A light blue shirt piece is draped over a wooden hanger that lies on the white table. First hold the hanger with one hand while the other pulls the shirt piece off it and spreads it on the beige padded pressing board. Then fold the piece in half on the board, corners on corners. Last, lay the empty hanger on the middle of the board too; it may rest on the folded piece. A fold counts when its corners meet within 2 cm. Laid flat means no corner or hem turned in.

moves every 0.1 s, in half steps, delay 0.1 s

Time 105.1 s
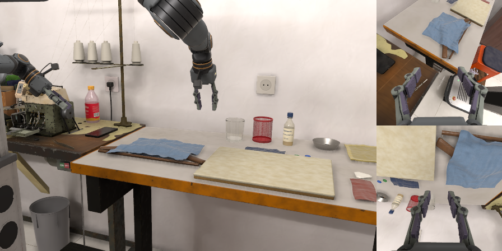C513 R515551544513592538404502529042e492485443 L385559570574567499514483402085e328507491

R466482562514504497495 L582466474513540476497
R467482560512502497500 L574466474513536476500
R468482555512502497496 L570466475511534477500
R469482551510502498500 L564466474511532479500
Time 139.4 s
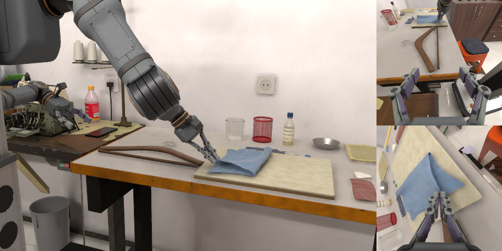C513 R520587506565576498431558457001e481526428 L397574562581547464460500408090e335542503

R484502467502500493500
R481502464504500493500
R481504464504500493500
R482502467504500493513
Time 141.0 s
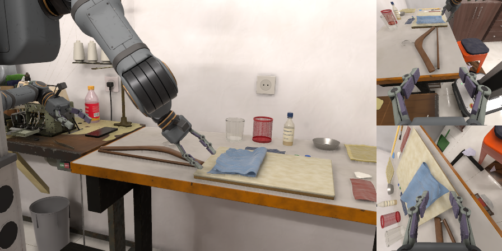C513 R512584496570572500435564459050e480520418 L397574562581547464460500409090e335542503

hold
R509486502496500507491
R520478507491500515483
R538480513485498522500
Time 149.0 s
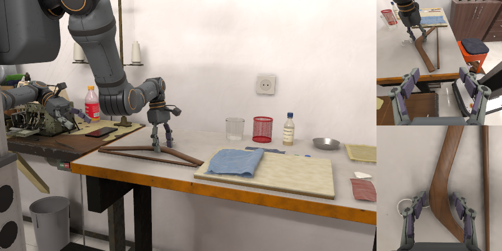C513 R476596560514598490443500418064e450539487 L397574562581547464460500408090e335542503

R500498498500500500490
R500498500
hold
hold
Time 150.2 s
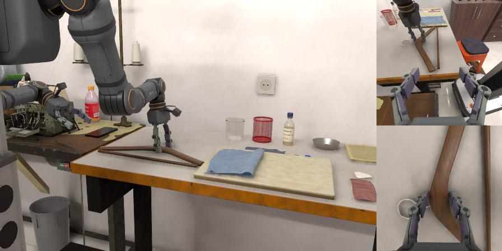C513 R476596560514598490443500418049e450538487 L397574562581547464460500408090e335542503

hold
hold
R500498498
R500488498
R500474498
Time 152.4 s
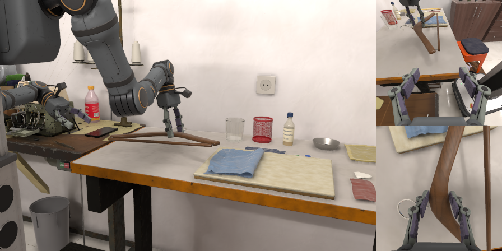C513 R490579554520597488443502418049e458538483 L397574562581547464460500409090e335542503

R637498429
R639496429500498500500
R639494427
R639494427
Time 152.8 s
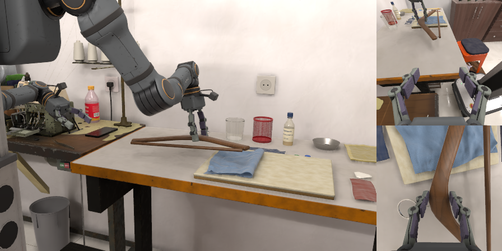C513 R513579542520597488444501417049e477533473 L397574562581547464460500408090e335542503

R639494427
R639494429500498500500
R639494429
R637494429
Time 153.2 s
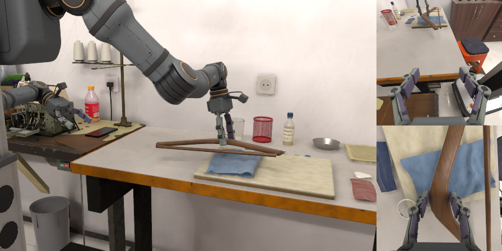C513 R536579531519597488444501417049e492523464 L397574562581547464460500408090e335542503

R635494428
R629496431
R611502442502498500500
R589510453
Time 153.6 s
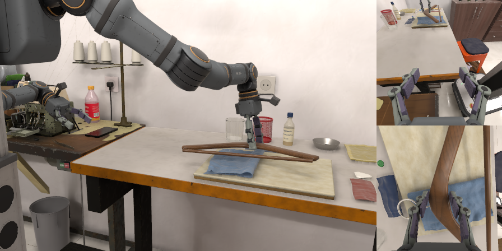C513 R559579520519598488445501417049e499514461 L397574562581547464460500408090e335542503

R558520467500498502500
R536530479500500502500
R514538490501500504500
R503544497
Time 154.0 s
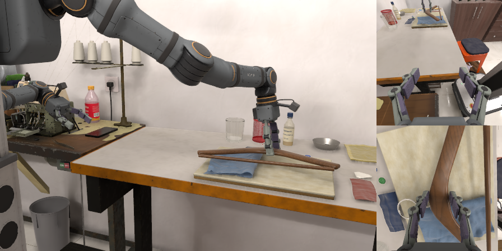C513 R570583514517598489445501416049e501511466 L397574562581547464460500408090e335542503

R494544499501498504500
R494540499501498504500
R494526499
hold
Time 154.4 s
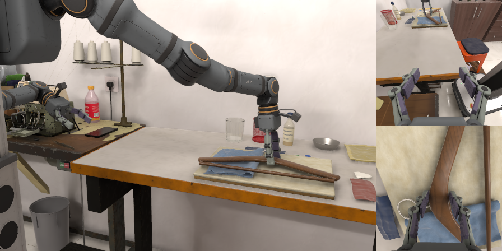C513 R570590514515598490446500416049e499512472 L397574562581547464460500408090e335542503

hold
hold
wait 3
R493496498
hold
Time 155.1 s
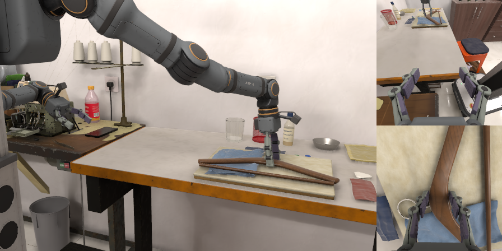C513 R570591515514598490446500416049e499512473 L397574562581547464460500408090e335542503

hold
hold
hold
R498496499500500500510
R498496499500500500507
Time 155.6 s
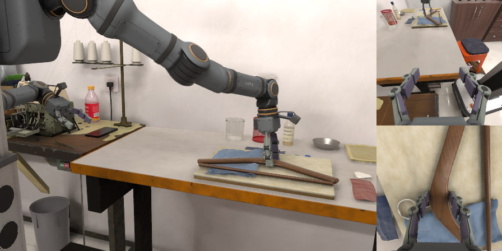C513 R570591515514598490446500416049e499512473 L397574562581547464460500409090e335542503

hold
hold
hold
hold
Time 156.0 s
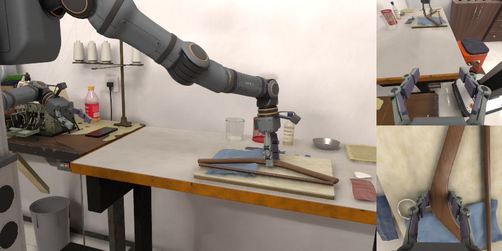C513 R570591515514598490446500416051e499512473 L397574562581547464460500409090e335542503

hold
hold
R497496497502500500514
hold
R497492497500500500522
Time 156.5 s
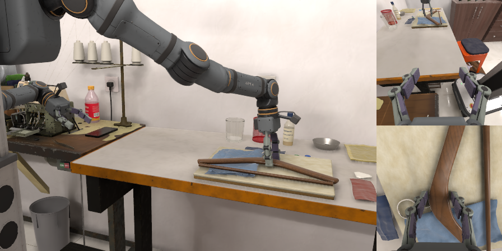C513 R570591515514599491446500416057e499512473 L397574562581547464460500409090e335542503

R495488497
R494476499
R492462500
R480442503499500496500
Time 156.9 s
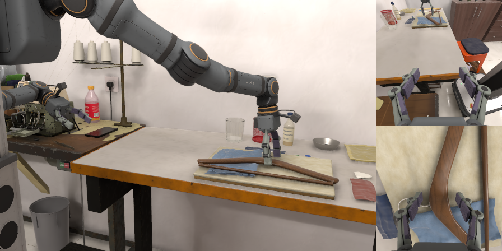C513 R569589515514599490446500416078e499512472 L397574562581547464460500409090e335542503

R461424508498500492500
R430418517494500485500
R404424528490500476500
R383434535488500468500
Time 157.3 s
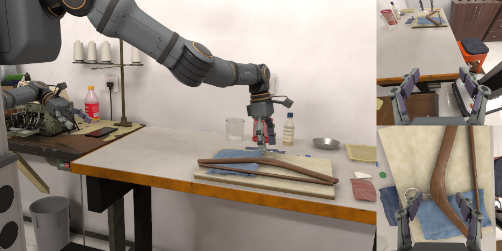C513 R561577517522597488446502416078e501511458 L398574562581547464460500409090e335542503

R376444539485500465500
R376448539485502463500
R380450538485502465500
R395452534488502468500
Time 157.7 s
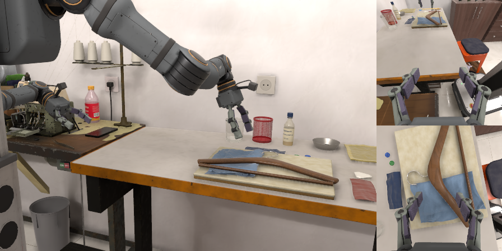C513 R543569523539590481447505415078e498516455 L397574562581547464460500409090e335542503

R418460526492502475500
R445472518494502483500
hold
hold
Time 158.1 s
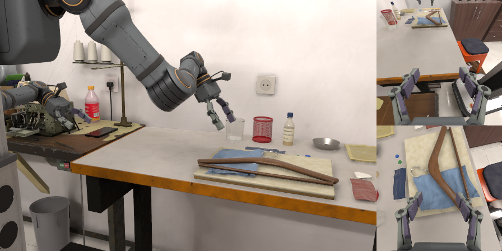C513 R531563527551583477447509416078e488527461 L397574562581547464460500409090e335542503

R496498499
hold
hold
R494502491494492508497
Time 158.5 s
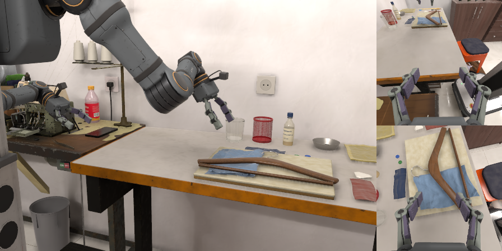C513 R530563528552582476447509416078e486529462 L397574562581547464460500408090e335542503

R491508482488484517490
R488518466483472531500
R483526455482464544487
R481528447484458551500
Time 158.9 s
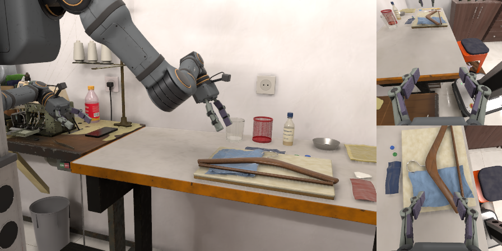C513 R529565525545586475455498411067e488527460 L397574562581547464460500409090e335542503

R478530444485456555490
R476530444487456557500
R475530442489456556491
R475528442492458558500
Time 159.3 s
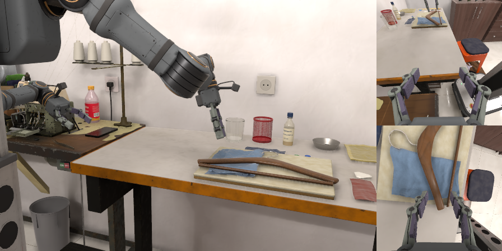C513 R526571516524594476482480404052e497517450 L397574562581547464460500409090e335542503

R475528440493458557491
R475528442493458557500
R477530440495458557491
R477530440497458556500
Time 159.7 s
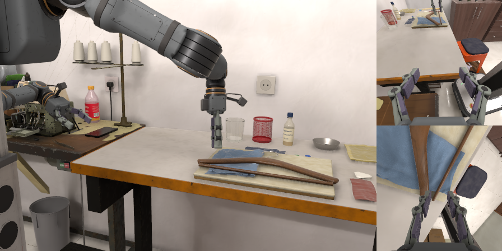C513 R522576506499597474514474404037e504505444 L397574562581547464460500409090e335542503

R477528440499458556491
R477528440499458554500
R477528440500458551493
R479526449503462545500
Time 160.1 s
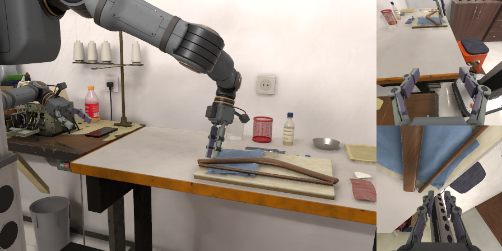C513 R519582497476592470543482411023e505502442 L397574562581547464460500408090e335542503

R484522461505468536500
R489524472508480523500
R491528482509490510500
R495530489513496501500
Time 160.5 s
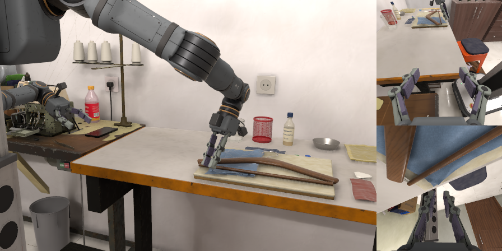C513 R516586491464587467559495420020e503507442 L397574562581547464460500408090e335542503

R499528494514500497500
R501518498511500495500
R504510501
R505502505
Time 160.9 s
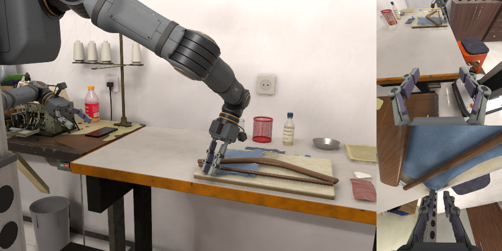C513 R516591490465589473560499420020e502506440 L397574562581547464460500409090e335542503

R508500506502500500500
R508500506
hold
R502496501
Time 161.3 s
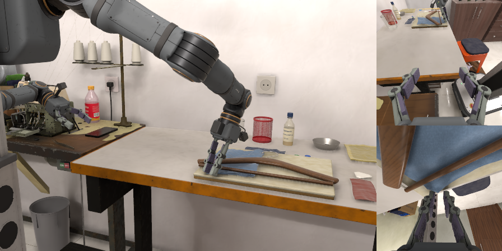C513 R518591491465590474560500420020e502507440 L397574562581547464460500408090e335542503

R500490498
R497480495
R490472494500500500512
R484464502
